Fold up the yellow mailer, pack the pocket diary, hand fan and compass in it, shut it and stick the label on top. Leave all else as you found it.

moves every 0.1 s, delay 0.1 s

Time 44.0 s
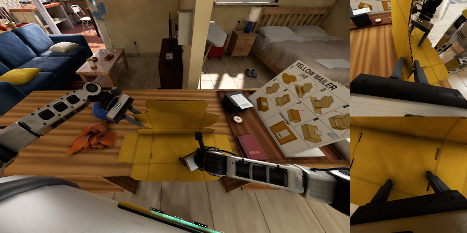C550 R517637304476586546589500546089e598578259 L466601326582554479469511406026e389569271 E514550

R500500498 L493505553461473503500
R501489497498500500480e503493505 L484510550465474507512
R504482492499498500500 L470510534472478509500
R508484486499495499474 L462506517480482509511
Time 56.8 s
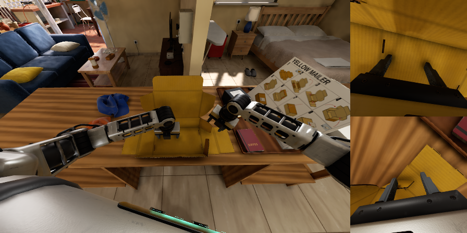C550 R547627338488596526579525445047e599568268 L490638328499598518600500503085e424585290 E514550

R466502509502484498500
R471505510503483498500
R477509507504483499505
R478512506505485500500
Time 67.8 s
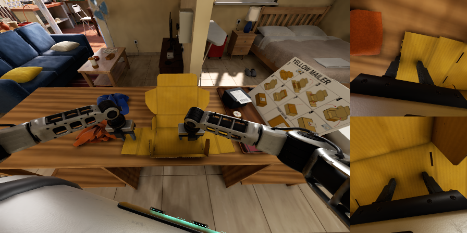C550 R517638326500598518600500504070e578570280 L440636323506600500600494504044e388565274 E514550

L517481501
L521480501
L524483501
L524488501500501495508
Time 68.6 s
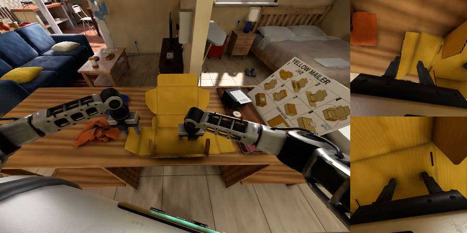C550 R517638327500598518600500504070e577570280 L448624323505600500600495504045e390565278 E514550

hold
hold
L508507500
hold
hold
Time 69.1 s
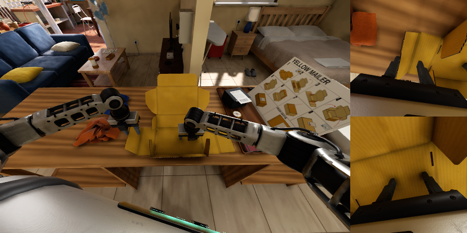C550 R517638326500598518600500504070e577570280 L449623323506600500600494504045e390565278 E514550

L501510500500501496523
L494514500500501496540
L487516501500500498526
L487516501500500499500
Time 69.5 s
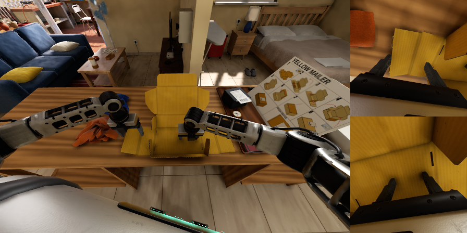C550 R517638326499598518600500504070e577570279 L447626323508600500600492504085e389564276 E514550

L492523501
L499527501
L508516501
L515500501500500500488
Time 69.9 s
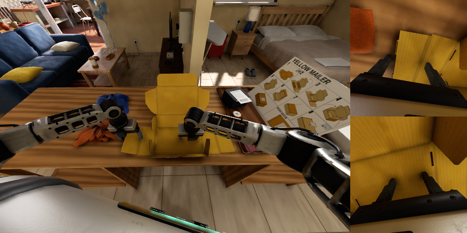C550 R517638326500598518600500504070e577570279 L444636323509600500600491504088e389566274 E514550

L520486501
L523480501500500499473
L526483501
L522491500499501498465
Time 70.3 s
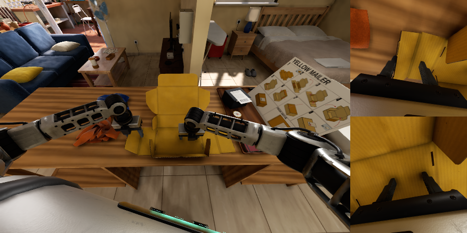C550 R517638327500598518600500504069e578570280 L451629324507600501600493504056e392568277 E514550

L505501500499501500500
L491509500499500501474
L490509500
hold
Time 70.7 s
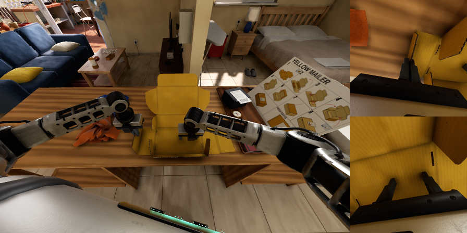C550 R517638327499598518600500504069e577570280 L452627324507600501600493504002e393569279 E514550

hold
L498508500
hold
hold
L498503500500500502500
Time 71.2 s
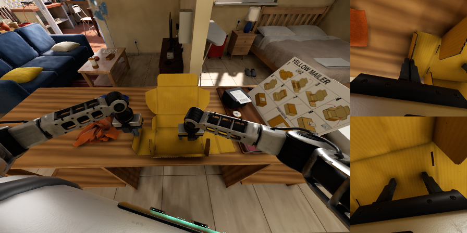C550 R517638326499598518600500504069e577570280 L452627324508600501600492504002e392568278 E514550

L499498500500500503500
L501490500500500506500
L505482500499500509500
L509478500499500510500
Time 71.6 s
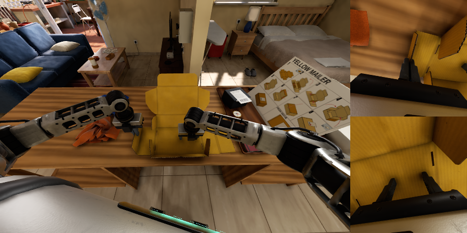C550 R517638326499598518600500504069e577570279 L452625323504600500600496504002e393568279 E514550

L514476501499500510500e521502523
L519477501499501510500e525497529
L524478501499501511500e530493533
L528482501499500511500e535491534
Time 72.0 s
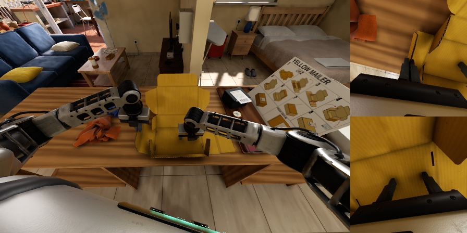C550 R517638326499598518600500504069e577570279 L458615323488599500599512504002e402569290 E514550

L529487501499500511500e537489532
L530492501499501510500e538488529
L526497501500501508500e532483525
L508503501500500500500e503482511
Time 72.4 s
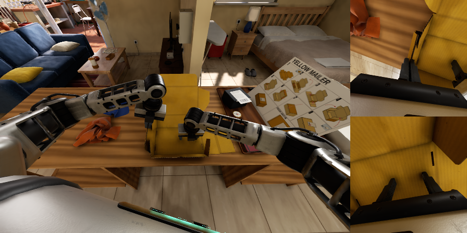C550 R517638326499598518600500504069e577570279 L469609324472596499596528504002e418565304 E514550

L488506501501501489538e468484493
L477500504508502477500e438483473
L474491507515502470500
L464485506517501473500
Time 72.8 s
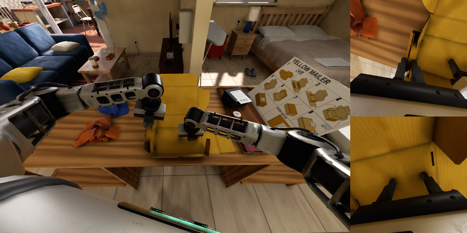C550 R517638326499598518600500504069e577570280 L469609324476597500597524504015e409557303 E514550

R501509499 L456489503515500478484
R501492499 L456501501514499481500
R501471499499501500508 L459513501513498481500
R501460501499510501500 L472525501513497483500
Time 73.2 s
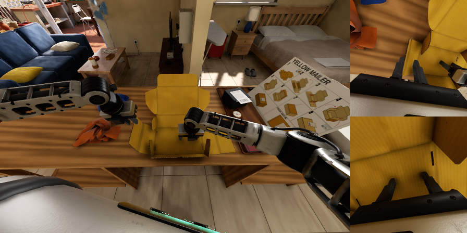C550 R517637325500599517600500504071e578570279 L451605325516595527598483504024e380542275 E514550

R502467499497524503500e502490505 L488535501513495485500
R503474500495533504507e500494504 L503543501509496487500
R505475500493537505500e500496502 L512545502504499490500
R508475500493538505507 L514537502501500495500
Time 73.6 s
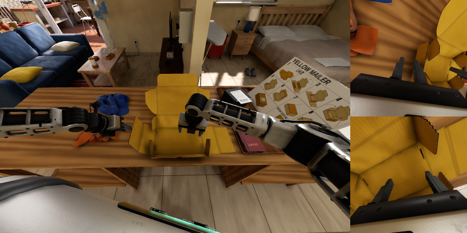C550 R518622325501599513597503474084e579565281 L444619325534583544592461504024e376535265 E514550

R513477501494538504500 L508519501
R517480502494538504507
R520484503494539505500
R523489505493539505506
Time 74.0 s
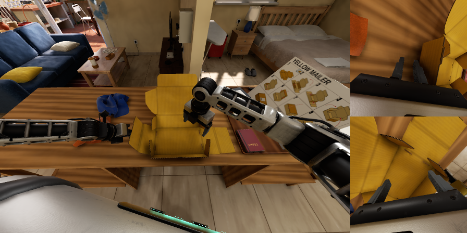C550 R523612326498600504567504426098e581565281 L448629326537581545590457503024e378543268 E514550

R525495505493538504500e513502493
R523503504494534503503e512503492
R517514503496525503500
R510517502498515502500
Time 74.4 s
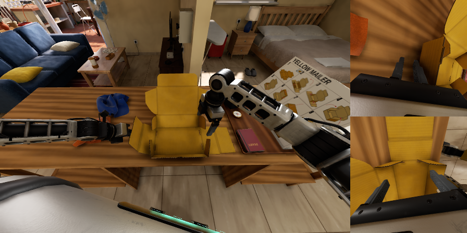C550 R533609328492600496517498402107e586566278 L448628326537581545590457503024e378542268 E514550

R505510501 L500501500500500499500
R501503501
hold
R499500500500500500500
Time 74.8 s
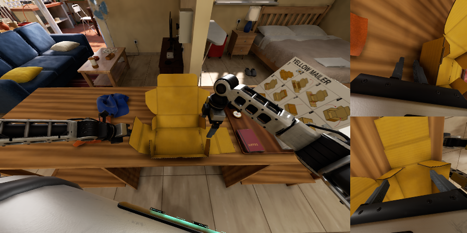C550 R535614328489599496504496400107e587568276 L448629326538581545590456503024e378543268 E514550

hold
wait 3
R500500499
R500499499 L500499500
hold
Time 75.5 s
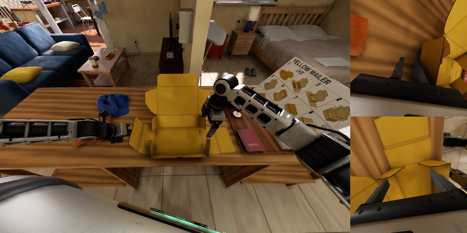C550 R535614328489599496504496400107e587568276 L448629326538581545590456503024e378543268 E514550

R500500500
hold
R500501500
R501506502
R503512502
R503512491501500500500
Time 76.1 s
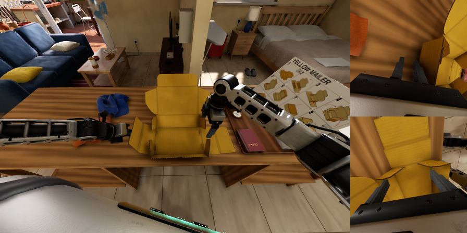C550 R535615329490599496504496400107e587569276 L448628326538581545590456503024e378542268 E514550

R502510478
R500511480499499500500
R500510492497499500475
R499511500496500500500
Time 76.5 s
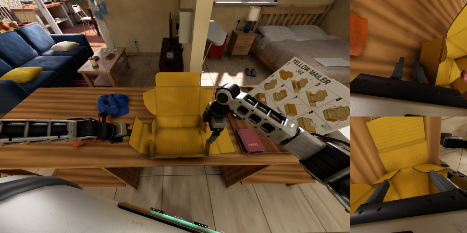C550 R536618323490599498504498400106e590572272 L448628326538581545590456503024e378542268 E514550

R499515501495500500460
R499519502495500500460 L500501501
R499524501494500500460
R499528499494499500460
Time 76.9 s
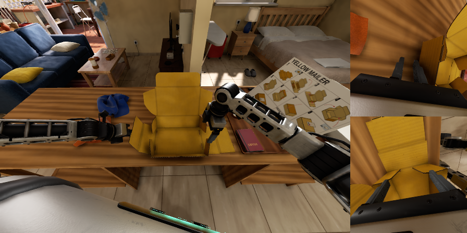C550 R536618325490599498504498400104e589572273 L448628326538581545590456503024e378543269 E514550

R499524498495499500461
hold
hold
hold
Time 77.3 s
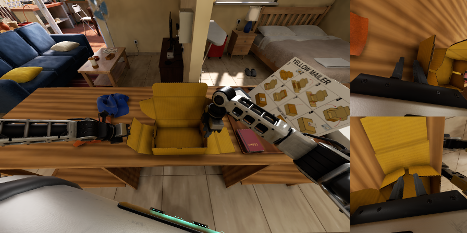C550 R536623324490599494504495400027e588573272 L448628326538581545590456503024e378542268 E514550

hold
L516496501500500498503
L531491502500500496503
L533489502500500494500
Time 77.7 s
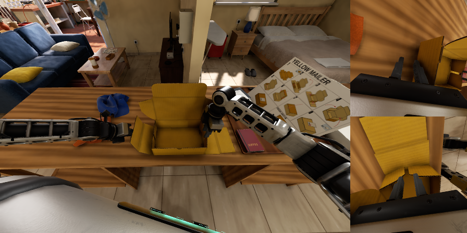C550 R536623324490599494504494400026e588573273 L452627326539580545589454503025e378543269 E514550

L531492501500500492500
L529495501499500491500
L527496501499500491500
L526493501
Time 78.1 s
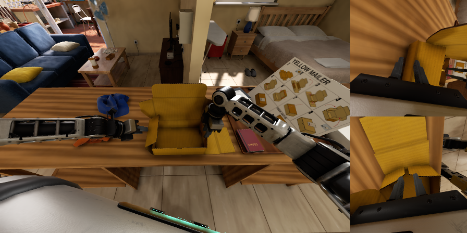C550 R536623325490599493504494400026e587573273 L463621327549574546582443503027e380547271 E514550

L526490501500500500512e509511513
R501507499 L527492502500501506500
R500503499 L526499502499501511516
R501499499 L521504501499500517500
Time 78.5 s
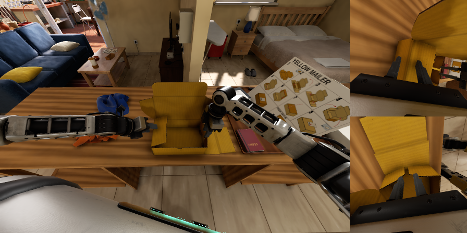C550 R536623324490599493504494400027e588573273 L474618327547576546584446503051e383552276 E514550

R501497500 L514504500500500520500
R501497500 L507502500500500514500
hold
hold
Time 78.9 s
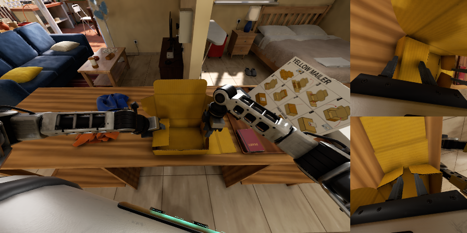C550 R536622324490599493504493400030e588572272 L479619327530584545594465503054e393560286 E514550

hold
R500501500
hold
R500502500 L500501500
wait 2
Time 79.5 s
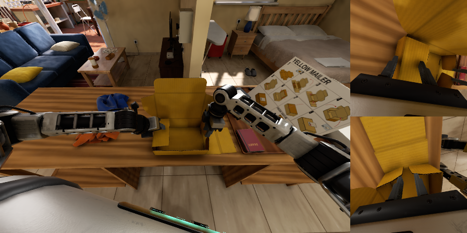C550 R536622324490599493504493400029e588572273 L479619327530584545594465503054e393561286 E514550

R500503500 L503510502500500509503
R500504500 L506518503499500517494
L504520503499501518500
L499519502500500515480
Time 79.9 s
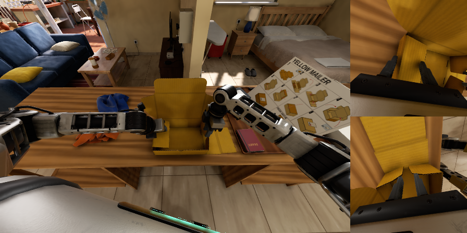C550 R536622324490599493504493400029e588572273 L480623328516588544598480503057e399565290 E514550

L495518501500500513500
L494516500500500513473e517506509
L494514500500500513500
L495512500500500511476
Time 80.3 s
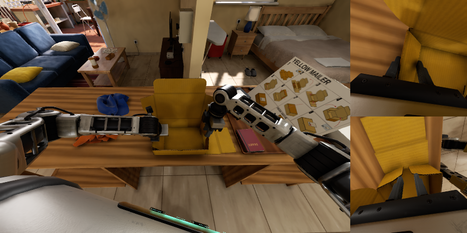C550 R537622324490599493504493400029e588572273 L478630328498590544600500504036e408569294 E514550

L496512501503500505500
L496512501506500500490
L496513501504500498490
L496511500501500497490
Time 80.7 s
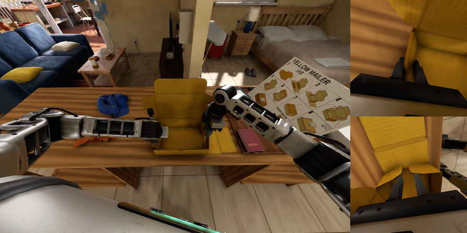C550 R536622324490599493504493400029e588572273 L477631329495587550600504503023e409570295 E514550

L496510500500499498490
L496509500500499499490
L497508500499500500491
L498508500498500500492
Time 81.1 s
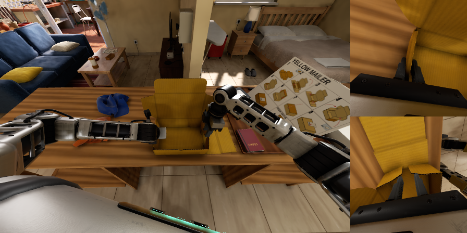C550 R536622324490599493504493400029e588572273 L476632329499586551600500503014e406570293 E514550

L499512500498500501493
L499516500499500501500
L500520500
L500521499
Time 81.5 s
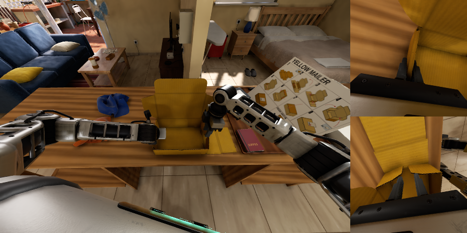C550 R536622324490599493504493400029e588572273 L475634329498586551600500503010e406570293 E514550

L499520498
L499522498
L499521499
hold
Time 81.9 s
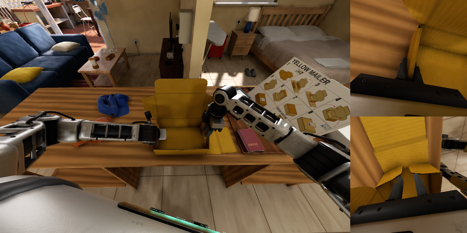C550 R537622325490599493504494400029e588572273 L475636329498587550600500503010e407571293 E514550

hold
hold
L499519500501500500497
L499519500501500500497
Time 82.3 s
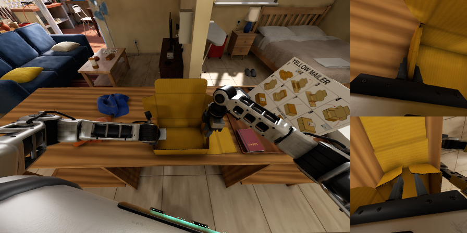C550 R537622325490599493504494400029e588572273 L475636329498587549600500504009e407571293 E514550

L499518500501501500497
L500518500501501500497
R500503500
hold
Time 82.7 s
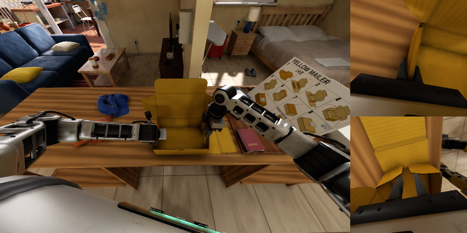C550 R537622325490599493504494400029e588572273 L475636329498587549600500504009e407571293 E514550

hold
hold
R500505500 L499505500502501500505
R500507500 L499495500502501500495
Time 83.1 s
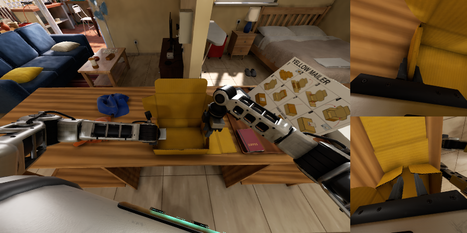C550 R537622325490599493504494400029e588572273 L475636329498587549600500504009e407571293 E514550

L498493501502500500493e497495501
L499495502502500500490
hold
L501499501502499499500
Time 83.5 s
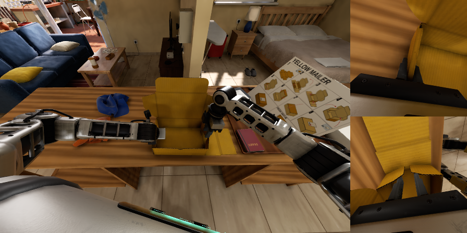C550 R537623324490599493504493400029e588573272 L475634328498587549600501502009e406570293 E514550

hold
hold
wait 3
L500501501
L501505501
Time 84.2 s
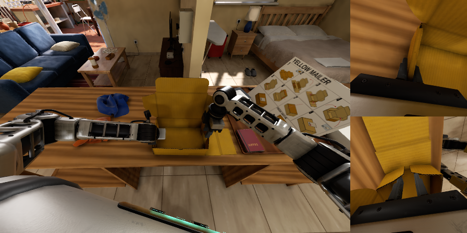C550 R537623324490599492504493400029e588573272 L475634328498587549600501502009e406570293 E514550

L501510501501499500504
L500512500
L500514500
L500518500
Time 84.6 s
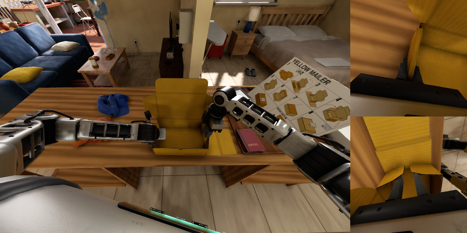C550 R537624324490599493504493400029e588573273 L475635329499587549600500502009e406570293 E514550

L499521499
L499522499
hold
hold
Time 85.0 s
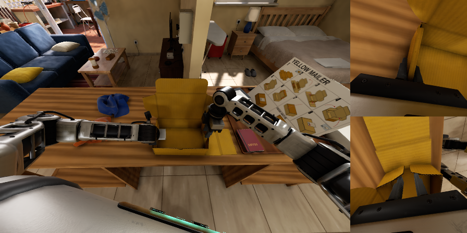C550 R537624325490599493504494400029e588573273 L475636329499587549600499502009e406571293 E514550

hold
hold
hold
hold
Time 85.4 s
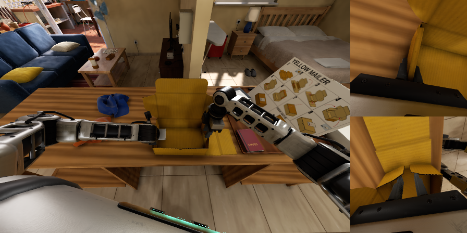C550 R537623324490599493504494400029e588573273 L475636329499587549600499502009e407571293 E514550

hold
hold
hold
hold
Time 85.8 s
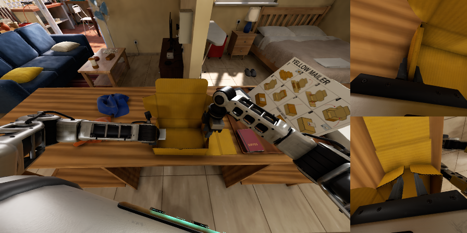C550 R537623324490599493504494400029e588573273 L475636329499587549600500503009e407571293 E514550

hold
hold
hold
R500501501 L500519501501501501507
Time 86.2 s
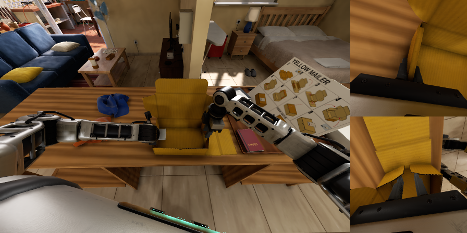C550 R537623324490599493504493400029e588573273 L475636329499587549600500503009e407571293 E514550

L501519501501503501500
L501519502
L501520502
hold
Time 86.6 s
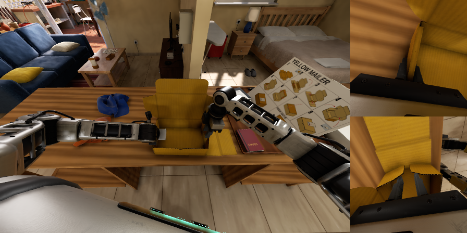C550 R537623324490599493504493400029e588573273 L476637329500588548600500501010e407571293 E514550

R500501502
hold
hold
hold
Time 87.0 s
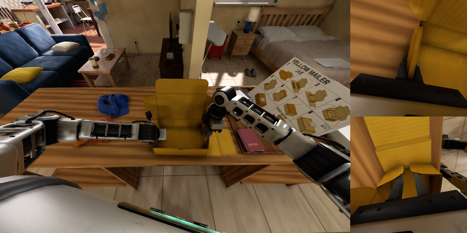C550 R537623324490599493504493400029e588573273 L476637329500588548600500500010e407571293 E514550

hold
hold
R500502504
hold
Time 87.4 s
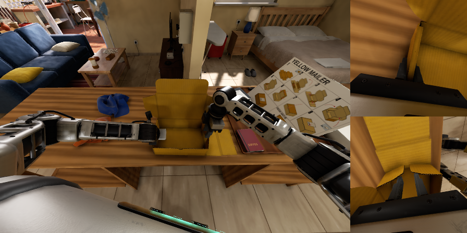C550 R537623324490599493504493400029e588573273 L476637329500588548600500500010e407571293 E514550

hold
hold
L501511502503501500510
L501504503503501500513
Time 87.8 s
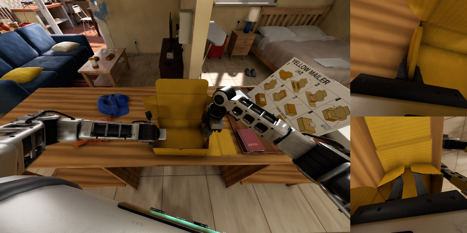C550 R537623325490599493504493400029e587573273 L476637329500588548600500500011e407571293 E514550

L502498503
R501500501 L502495503
L502496501
hold
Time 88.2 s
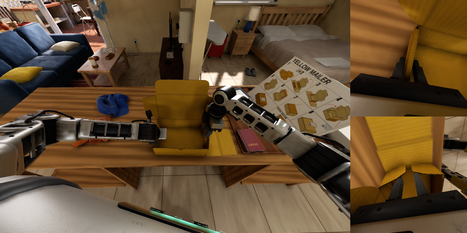C550 R537623324490599493504493400029e587573272 L477635329500587549600500499023e407570292 E514550

hold
hold
hold
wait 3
R500478500e504490505 L499504499500500500476
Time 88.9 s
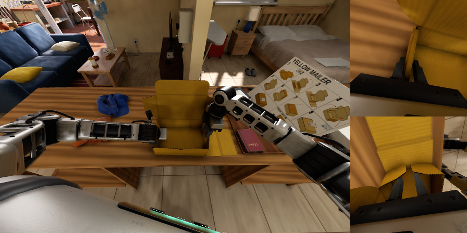C550 R537623325490599493504493400029e587573272 L477635329500587550600500499023e407571292 E514550

R500459499500497500503e507483508 L498507498
R504464497503481501500e510483506
R508481495505464501500 L497505498
R511489496506455501500 L489505497e493495498
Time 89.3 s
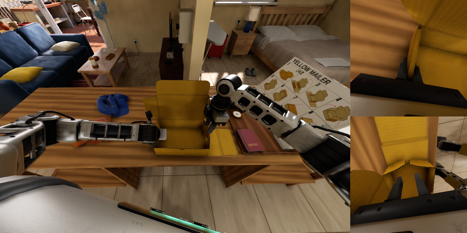C550 R537611324490599493516495401032e590567275 L477635329501587550600500499009e407571292 E514550

R512490497505454501504 L479505496500499501500
R512491500505454501500 L470505495500498501500
R513492502506453501503 L466505494
R514496504506453501500 L464505494500498500500
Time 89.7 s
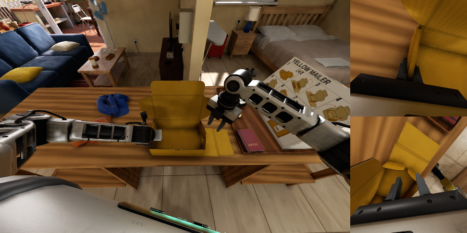C550 R542607323492600496574503433036e596563274 L470635327500587550600500501009e401568290 E514550

R513501504506455501500 L464505495
R508509503504463501500 L468505495500499501500
R504513502503473501500 L473505496500499501500
R501510501502486501500 L483505498500499501500
